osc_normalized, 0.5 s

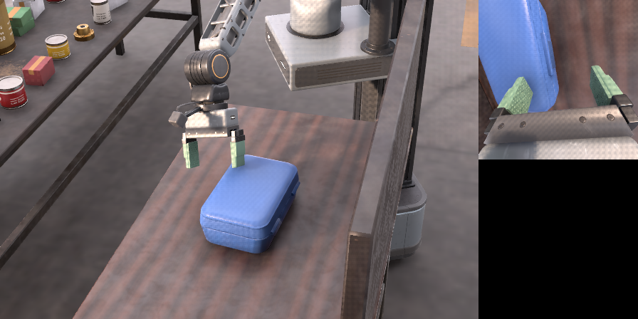R 434 577 83, 5 49 -87, 82 -52 -24, 94. Camera 568 1727 923, -13 -80 -59, -98 19 -4

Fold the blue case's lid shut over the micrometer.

[-0.014, -0.042, 0.357, 0.000, 0.000, 0.000, -0.98]
